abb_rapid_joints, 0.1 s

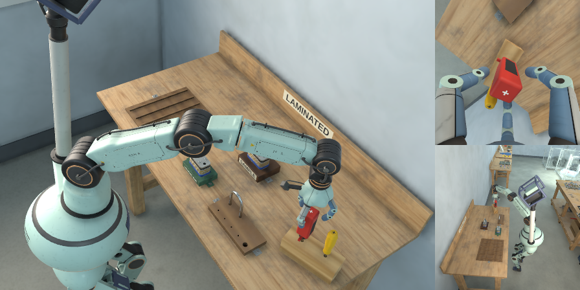R joints 31 47 42 4 83 -63, 564 -331 200, 2 0 -100, 85 52 1, 71, tips 0 -44 147, 37 21 146, -37 22 147. Torso joints 268. Base. Camera -16 -995 1317, 26 65 -71, 94 -33 5
MoveAbsJ [30.7,47.1,42.3,4.5,82.5,-62.5], vmax, fine, tool0;
g_MoveTo 70.7;
Set_thumb [0.0,-43.8,146.8];
Set_index [37.4,21.5,146.4];
Set_middle [-37.4,21.7,146.6];
Set_torso [267.7];
Set_base [0.0,0.0,0.0];

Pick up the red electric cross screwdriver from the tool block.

MoveAbsJ [30.6,47.2,46.5,4.7,78.0,-62.9], vmax, fine, tool0;
g_MoveTo 71.1;
Set_thumb [0.0,-43.2,146.8];
Set_index [37.4,21.7,146.4];
Set_middle [-38.2,22.0,146.6];
Set_base [0.1,0.0,0.0];
